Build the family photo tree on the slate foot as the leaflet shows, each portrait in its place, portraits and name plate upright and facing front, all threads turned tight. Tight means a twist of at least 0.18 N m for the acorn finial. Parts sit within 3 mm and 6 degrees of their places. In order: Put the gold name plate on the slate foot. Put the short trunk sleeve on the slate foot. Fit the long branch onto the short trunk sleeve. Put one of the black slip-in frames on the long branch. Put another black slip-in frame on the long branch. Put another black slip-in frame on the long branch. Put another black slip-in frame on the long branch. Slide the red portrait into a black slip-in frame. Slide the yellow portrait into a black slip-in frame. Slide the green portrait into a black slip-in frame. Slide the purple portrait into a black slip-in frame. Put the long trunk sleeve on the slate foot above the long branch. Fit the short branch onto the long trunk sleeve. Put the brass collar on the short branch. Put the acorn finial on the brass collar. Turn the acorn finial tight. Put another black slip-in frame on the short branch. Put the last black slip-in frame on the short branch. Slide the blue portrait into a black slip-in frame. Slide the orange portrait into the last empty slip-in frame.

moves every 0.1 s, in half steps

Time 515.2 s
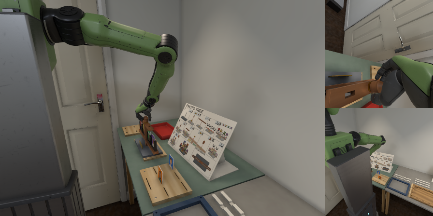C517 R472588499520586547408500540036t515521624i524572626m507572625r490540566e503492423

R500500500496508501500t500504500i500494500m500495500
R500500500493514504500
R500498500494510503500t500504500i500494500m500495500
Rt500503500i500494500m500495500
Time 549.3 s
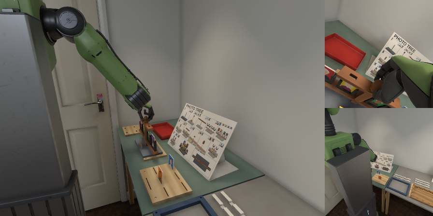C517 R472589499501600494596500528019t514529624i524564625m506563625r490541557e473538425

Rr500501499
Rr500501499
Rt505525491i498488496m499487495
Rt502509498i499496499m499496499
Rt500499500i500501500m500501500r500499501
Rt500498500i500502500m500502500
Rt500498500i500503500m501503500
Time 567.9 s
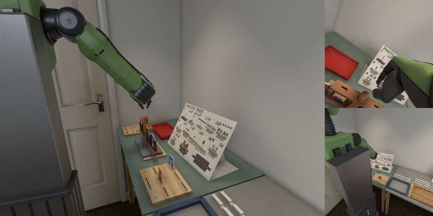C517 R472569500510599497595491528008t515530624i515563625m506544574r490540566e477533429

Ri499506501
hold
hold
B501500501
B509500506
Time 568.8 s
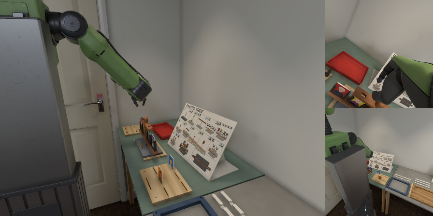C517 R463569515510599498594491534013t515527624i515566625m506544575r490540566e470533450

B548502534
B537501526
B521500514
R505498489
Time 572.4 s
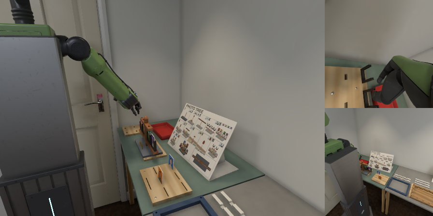C517 R448602572528595492535498594013t515527624i515566625m506544575r490540566e450553483

R505520543496464488500
R506518540498466487500
R506518540500466486500
R506516540500466486500
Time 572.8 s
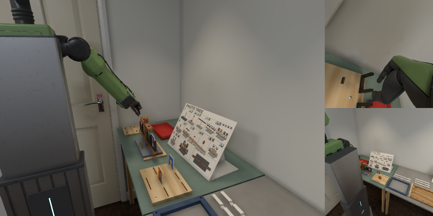C517 R449606581539592498509498600013t515527624i515566625m506544575r490540566e447553487

R506516540500468486500
R505514538500468483500
R504514537502466482500
R504512534502468482500
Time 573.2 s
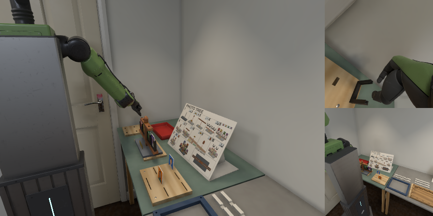C517 R451609590550586509485499599013t515527624i515566625m506544575r490540566e443553491

R503510529503474483500
R502508523502478486500
R502506516503484490500
R501502512503490493500
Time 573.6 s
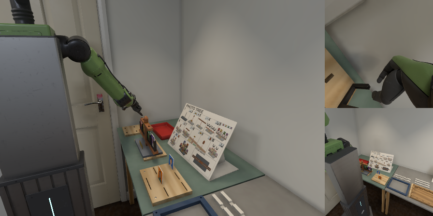C517 R451611595556581518469500595013t515527624i515566625m506544575r490540566e440553494

hold
hold
R500500500500500500500
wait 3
R499500496
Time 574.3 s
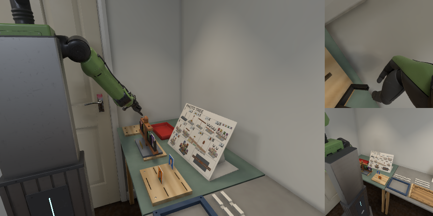C517 R452611597557580520466500594013t515527624i515566625m506544575r490540566e440553494

R501500492
hold
hold
hold
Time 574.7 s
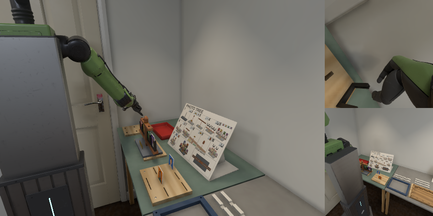C517 R452611596557580520466500594013t515527624i515566625m506544575r490540566e441553493

hold
hold
R500500500
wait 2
R498502501
R498510501e500512500
R500526500e500528500
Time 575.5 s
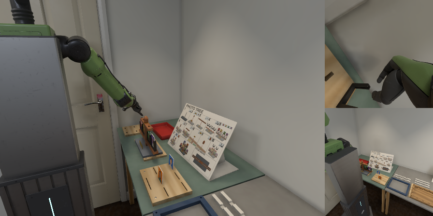C517 R452612596556580520466500594013t515527624i515566625m506544575r490540566e440554493

R500540500e502540499
R500542500e502544499
R500534500e502538499
R500518500e502520499
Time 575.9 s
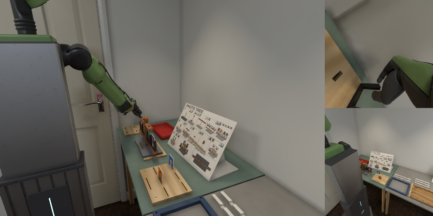C517 R452620596557580520466500594013t515527624i515566625m506544575r490540566e441562493

hold
hold
hold
hold
Rt500504500i500495500
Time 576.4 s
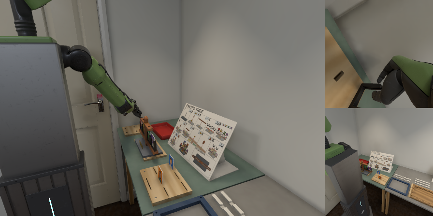C517 R452621596557580520466500594013t515527624i515566625m506544575r490540566e441563493

hold
Ri500495500
Rt500503501i500495500
Ri501495500
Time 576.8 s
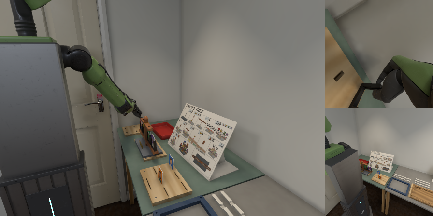C517 R452621596557580520466500594006t515531624i515560626m506544575r490540566e441563493

Rt500504500i501495500
Rt500506500i501495500
Rt500506500i500495500
Rt500501499i500497499
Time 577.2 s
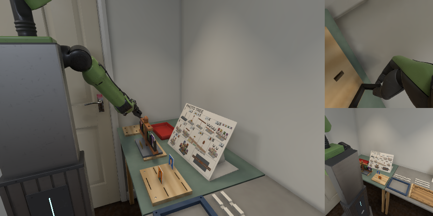C517 R452621596557580520466500594000t515535625i516556626m506544575r490540566e441563493

Rt501506498i501492497m500500498r500500499
Rt501512496i502487495m500500497r500500497
Rt502515495i503486494m500500497
Rm500500497r500500497
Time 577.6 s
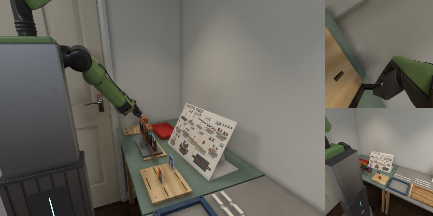C517 R452621596557580520466500594000t515536624i516555626m506544572r490540564e441563493

Rt502515495i503485495m500500497r500500497
Rm500500497
Rt501514495i501484494m500500497r500500497
hold
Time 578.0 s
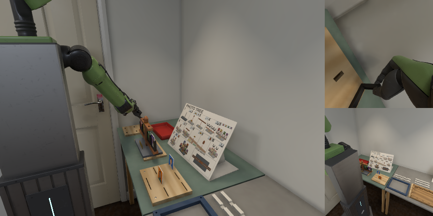C517 R452621596557580520466500594000t516536624i518555626m506544568r490540560e441563493

Rm500500497r500501497
Ri502485494m500500497r500498499
hold
hold
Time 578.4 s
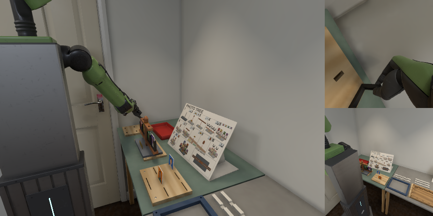C517 R452621596557580520466500594000t515536624i516554626m506544565r490538558e441563493

Rr500499500
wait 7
R500490500e500490500
R500476500e500476500
R500470500e500470500
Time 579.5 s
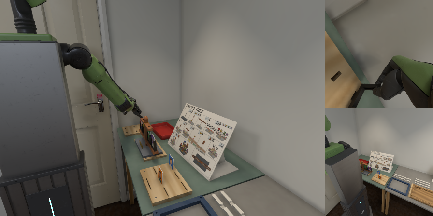C517 R452618596557580520466500594000t515536624i516554626m506544565r490538558e441560493

R500478500e500478500
hold
hold
R500500500
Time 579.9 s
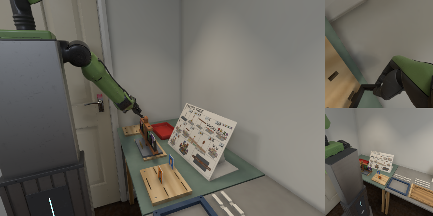C517 R452616596557580520466500594000t515536624i516554626m506544565r490538558e440558493

hold
hold
R501482502500500497500
R501462504502500496500
R501440504503500493500
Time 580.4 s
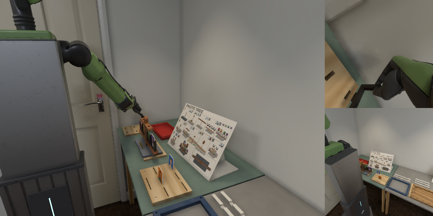C517 R452612596558579521466500594000t515536624i516554626m506544565r490538558e442557493

R501428502503502493500
R500424500503502493500
R496430498503500493500
R497442495503500493500
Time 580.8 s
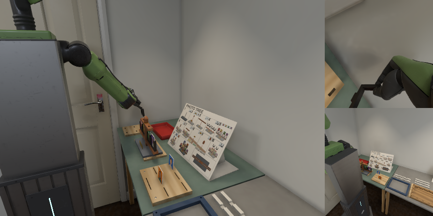C517 R452597596562575522467499594000t515536624i516554626m506544565r490538558e447555492

R497458495
R499476496
hold
R500500500500500500500
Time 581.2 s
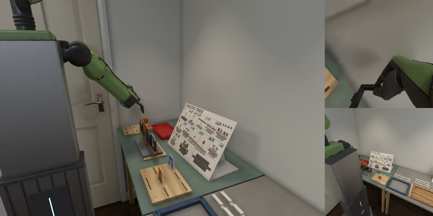C517 R452591595563574523467499594000t515536624i516554626m506544565r490538558e449554492

hold
hold
R500508500e498508501
R500518500e498520501
R498524501e498526501
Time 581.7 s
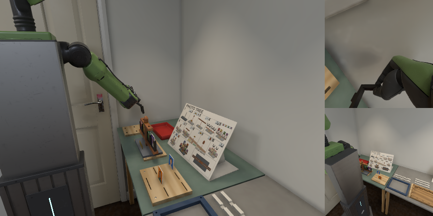C517 R452593596563574523467499594000t515536624i516554626m506544565r490538558e449556492

R498514501e500518500
hold
hold
hold
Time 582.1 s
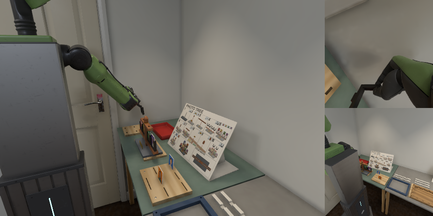C517 R452595596563574523467499594000t515536624i516554626m506544565r490538558e449558492

hold
hold
B494500504
B480500512
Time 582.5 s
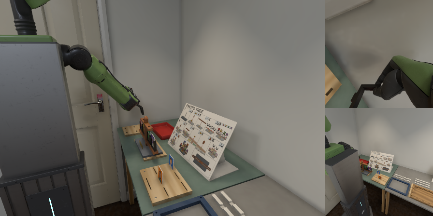C517 R450596596563574523466499594000t515536624i516554626m506544565r490538558e449558491

B466500518
B459500519
R503494491 B463500517
B475500512
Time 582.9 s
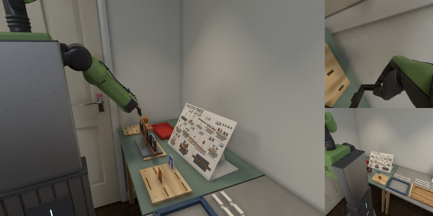C517 R447594584561574528460499592000t515536624i516554626m506544565r490538558e451558482

B491500500
B500500484
B502500468
R503500498 B501500453
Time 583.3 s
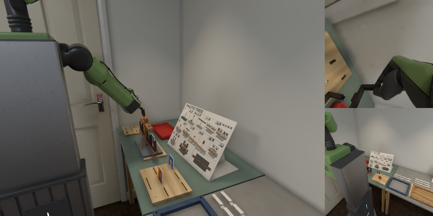C517 R458596580563574523467500594000t515536624i516554626m506544565r490538558e455558477

B500500442
R504498495 B499500439
R500500500 B499500446
B500500459
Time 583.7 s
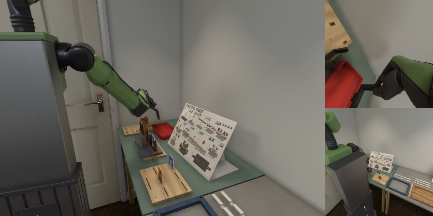C517 R488595564566574512483499599000t515536624i516554626m506544565r490538558e467558463

B500500477
R497498500
R496498501
hold
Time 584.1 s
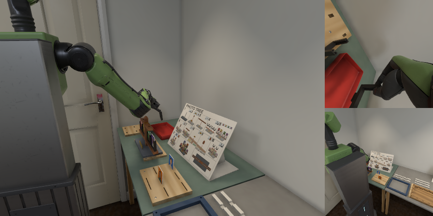C517 R491595562566574510485499599000t515536624i516554626m506544565r490538558e469558460

hold
hold
R500500500
hold
hold
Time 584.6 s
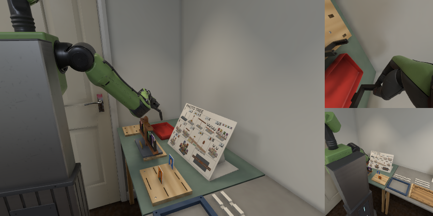C517 R491595562566574510485499599000t515536624i516554626m506544565r490538558e469558460

R500502500
R500506500e500506500
R500508500e500510500
hold
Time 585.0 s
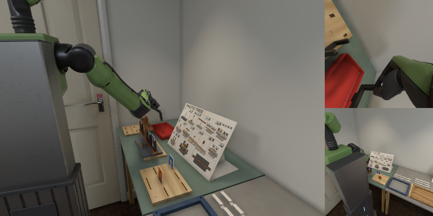C517 R491597562566574510485499599000t515536624i516554626m506544565r490538558e469559460

hold
hold
hold
R503498497
R515490487501504499500
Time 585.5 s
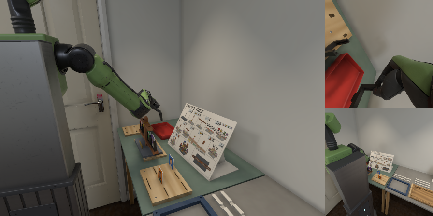C517 R492596562567574510485499599000t515536624i516554626m506544565r490538558e469559460

R532478476504506496500
R552462461508510494500
R562448451511510491500
R556436448513510490500
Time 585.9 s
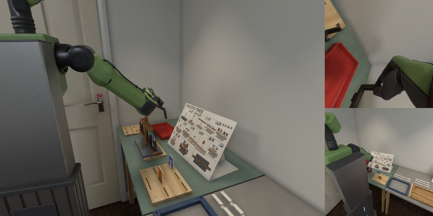C517 R501589554570570510491494599000t515536624i516554626m506544565r490538558e480552452

R542428451513506490500
R516426457514500491500
R491430461511496494500
R463444467508492497500
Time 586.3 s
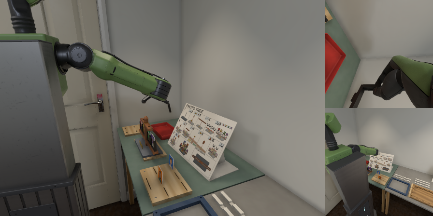C517 R506573545574565517491485598000t515536624i516554626m506544565r490538558e497530444

R442458468504486499500
R423478467500484503500
R410496466496482507500e509400537
R409512459492482511500e498410545
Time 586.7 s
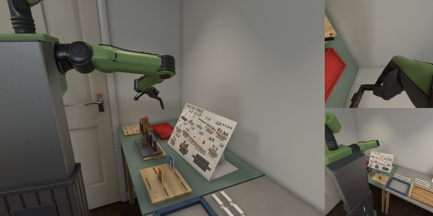C517 R491567539571566526480483597000t515536624i516554626m506544565r490538558e502506449

R410520455489484511500e488418552
R414526450487486513500e480428558
R420530447485486513500e474438564
R433530451486490512500e472450557
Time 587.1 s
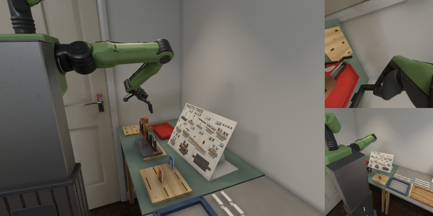C517 R472571529561574528470489595000t515536624i516554626m506544565r490538558e499491460

R449526458487492510500e475466548
R464520468490494507500e479478536
R476514476493496504500
R487508487
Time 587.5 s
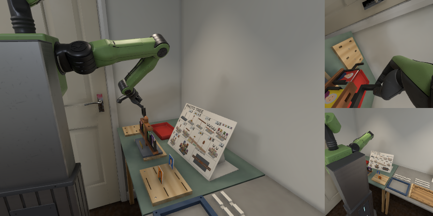C517 R464575522556579525466494594000t515536624i516554626m506544565r490538558e495486468

R496504496499500501500
hold
hold
hold
hold
